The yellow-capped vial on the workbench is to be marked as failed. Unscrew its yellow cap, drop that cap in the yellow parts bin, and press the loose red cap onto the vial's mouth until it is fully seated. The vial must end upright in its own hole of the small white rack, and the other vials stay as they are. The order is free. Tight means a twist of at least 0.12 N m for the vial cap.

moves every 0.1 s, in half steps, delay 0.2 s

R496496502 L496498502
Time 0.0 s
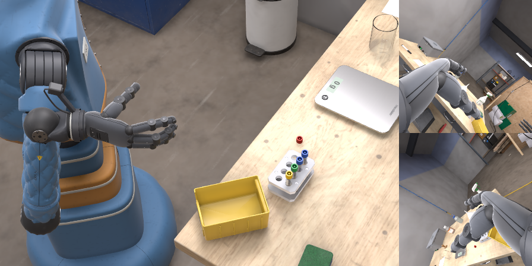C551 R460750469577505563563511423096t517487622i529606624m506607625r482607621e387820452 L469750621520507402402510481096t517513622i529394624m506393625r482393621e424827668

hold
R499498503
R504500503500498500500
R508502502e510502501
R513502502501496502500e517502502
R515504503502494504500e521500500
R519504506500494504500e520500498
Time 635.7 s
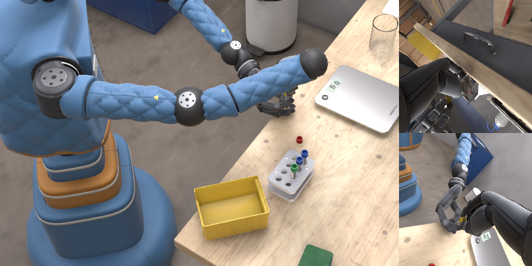C551 R537827545500600500475500597007t516535623i525560625m506556624r486543556e475789502 L540843546594503467532467589000t527450619i525440623m506468582r487452617e453810637

R496482502500502500500
R496466502500504500500
R495460503500508500500
R494460501500516500500
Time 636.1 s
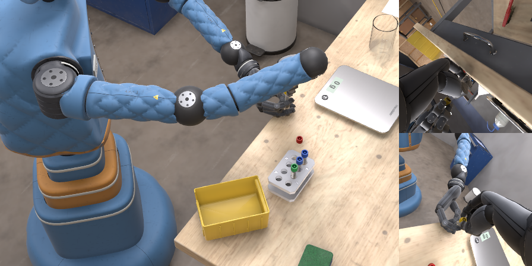C551 R537825545500600500476500597007t516535623i525560625m506556624r486543556e475789502 L540843546594503467532467589000t527450619i525440623m506468582r487452617e453810637

R495462498499526498500
R492466493500532500500t503517494i499488496m500492497
R486474483500534500500
R480482472500536500500
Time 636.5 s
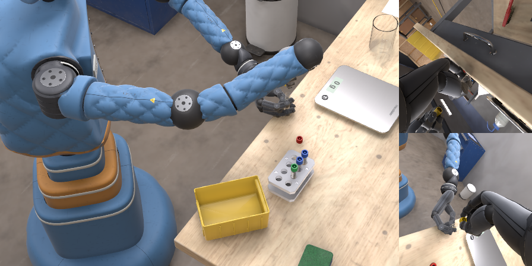C551 R537816544500600500494500600007t516535623i525560625m506556624r486543556e473786495 L540843546594503467532467589000t527450619i525440623m506468582r487452617e453810637

R475490459502538499500e470506423
R473494451502538499500e462504421
R470494448500536500500
R470496448501536502500
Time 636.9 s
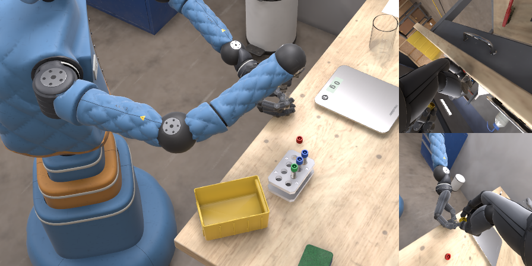C551 R532814535501600500522500597007t517535623i525560625m506556625r486543556e465787477 L540843546594503467532467589000t527450619i525440623m506468582r487452617e452810637

R470496446501536502500
R470496446500536500500
R471494447500538500500
R471494447500538500500
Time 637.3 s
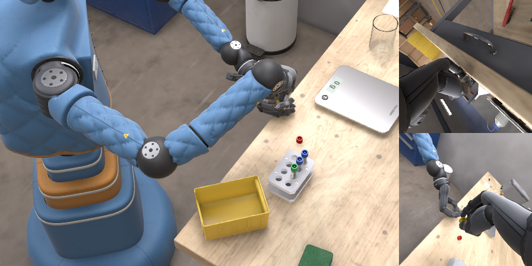C551 R526814523500600500548500588007t517535623i525560625m506556625r486543556e455788463 L540843546594503467532467589000t527450619i525440623m506468582r487452617e453810637

R470496446500536500500
R469496446500536500500
R471494447500538500500
R472496449500538500500
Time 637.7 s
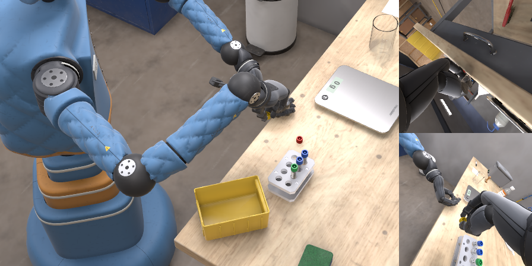C551 R521813512500600500568500573007t517535623i525560625m506556625r486543556e446788455 L540843546594503467532467589000t527450619i525440623m506468582r487452617e453810637

R472498449500536500500
R472498452500536500500
R472500452500536500500
R474500453498536501500
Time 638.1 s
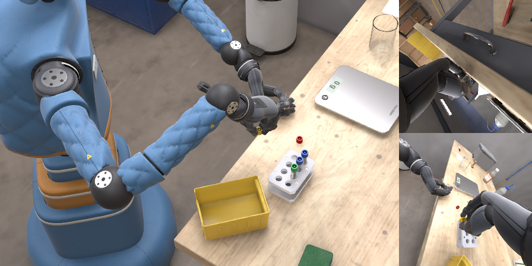C551 R515813501501600500586499550007t517535623i525560625m506556625r486543556e434788447 L540843546594503467532467589000t527450619i525440623m506468582r487452617e453810637

R474500453499538503500i499487495
R474500453500538500500
R473500451500536500500
R472500452500536500500
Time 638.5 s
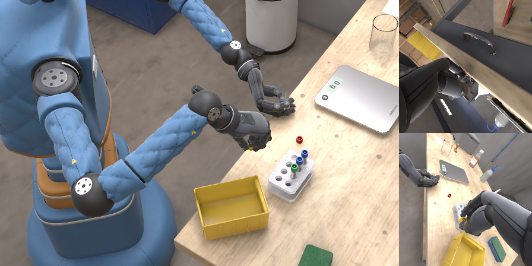C551 R510814490500600500597500524007t517535623i525560625m506556625r486543556e425787443 L540843546594503467532467589000t527450619i525440623m506468582r487452617e453810637

R472500454500538500500
R474498453498538501500
R474498453498536501500
R474502453500536500500
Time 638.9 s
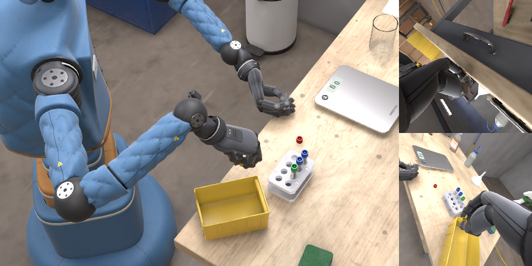C551 R503814477500600500600500492007t517535623i525560625m506555625r486543556e414787439 L540843546594503467532467589000t527450619i525440623m506468582r487452617e453810637

R472506454500536500500
R474512457500534500500
R483530468498524501500
R489548479498516501500
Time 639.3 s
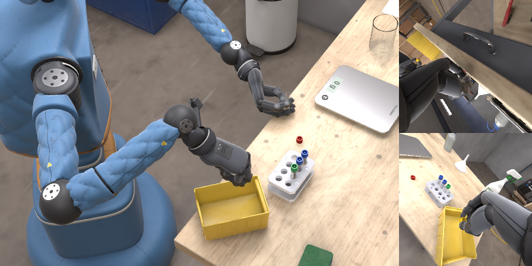C551 R499816468500600500595500468007t517535623i525560625m506555625r486543556e409786438 L540843546594503467532467589000t527450619i525440623m506468582r487452617e453810637

R493556490
R495556498
R496546502
R498534501
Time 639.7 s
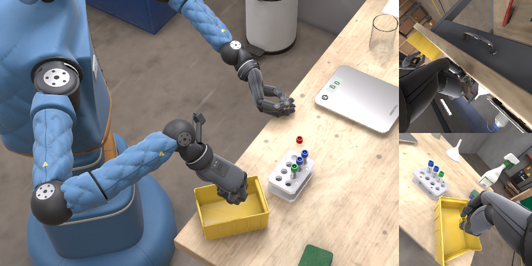C551 R497829464500600500591500459007t517535623i525560625m506556625r486543556e404786437 L540843546594503467532467589000t527450619i525440623m506468582r487452617e453810637

R498516501e504510498
hold
R499496503499502498500
R497498504
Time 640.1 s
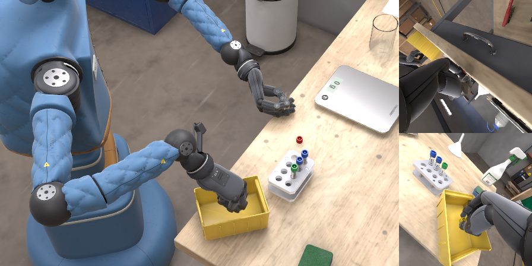C551 R497833464500600500591500459007t517535623i525560625m506556625r486543556e404787437 L540843546594503467532467589000t527450619i525440623m506468582r487452617e452810637

R497496504500500500500
hold
R498496501t502513496i499490497m500494498
Rt500504499i500497499m500498499
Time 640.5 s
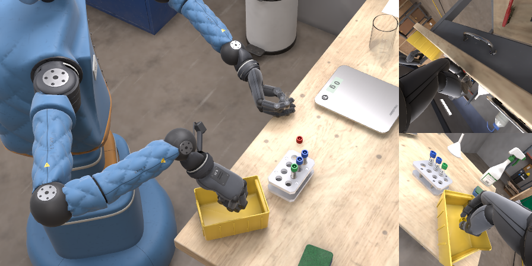C551 R497834464500600500591500458007t517535623i525560625m506556625r486543556e404787437 L540843546594503467532467589000t527450619i525440623m506468582r487452617e452810637

Rt500499500i500501500m500501500
Rt500499500i500501500
Rt500499500i500502500m500502500
Rt500498500i500502500m500502500
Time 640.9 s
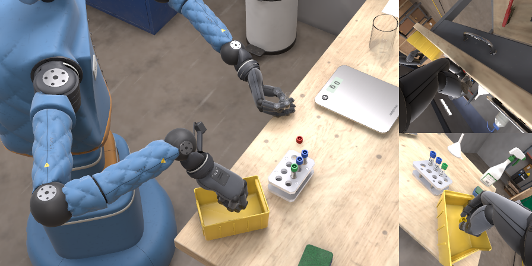C551 R497833464500600500591500458011t517532623i525562625m506557625r486543556e404787437 L540843546594503467532467589000t527450619i525440623m506468582r487452617e452810637

Rt500495500i501506500m500507500r500499502
Rt500489500i501510500m500514499r500499505
Rt500492500i501508500r500498506
Rt500495500r500499506
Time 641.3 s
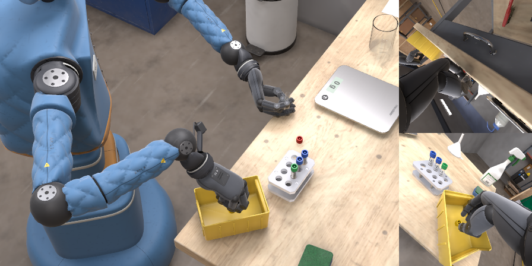C551 R497833464500600500591500458024t517527623i525568625m506565625r487542559e404787437 L540843546594503467532467589000t527450619i525440623m506468582r487452617e452810637

Ri500501500r500499505
hold
Rr500500502
hold
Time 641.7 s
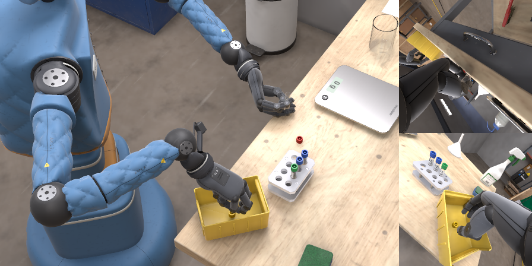C551 R497834464500600500591500458034t517522623i526572625m506572624r487540566e404787437 L540843546594503467532467589000t527450619i525440623m506468582r487452617e452810637

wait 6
R501496502
hold
hold
hold
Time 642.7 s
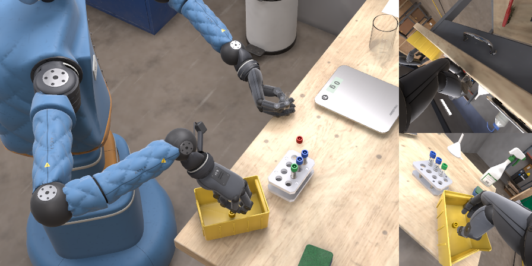C551 R497833464500600500591500458034t516522623i526572625m506572624r487540566e404787437 L540843546594503467532467589000t527450619i525440623m506468582r487452617e452810637

R498478501
R498458501
R500438504
R505428513
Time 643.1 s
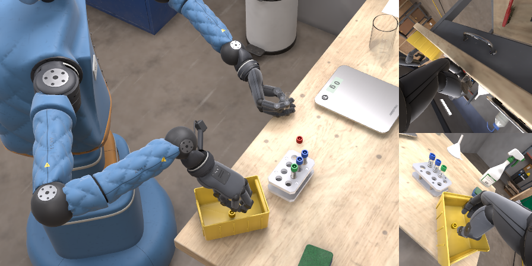C551 R497829464500600500591499458034t516522623i526572625m506572624r487540566e404787437 L540843546594503467532467589000t527450619i525440623m506468582r487452617e452810637

R521430534500504500500
R539442554500506500500
R552464570500508500500
R558486578500508500500
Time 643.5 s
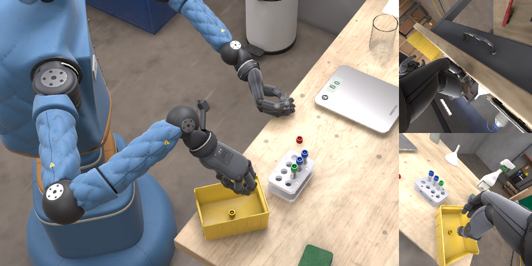C551 R501817469500600500590500457034t516522623i526572625m506572624r487540566e410787438 L540843546595503467532467589000t527450619i525440623m506468582r487452617e452810637

R560496581500508500500
R560498581500508500500e596498550
R558496582499508498500
R560494581499508498500
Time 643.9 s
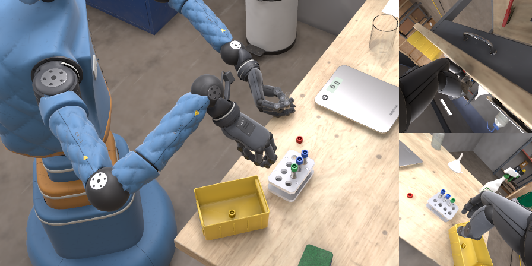C551 R516814487500600500587501451034t516522623i526572625m506572624r487540566e437787449 L540843546594503467532467589000t527450619i525440623m506468582r487452617e452810637

R560498581499508498500
R560500581499508498500
R556504579500508500500
R553510572500508500500
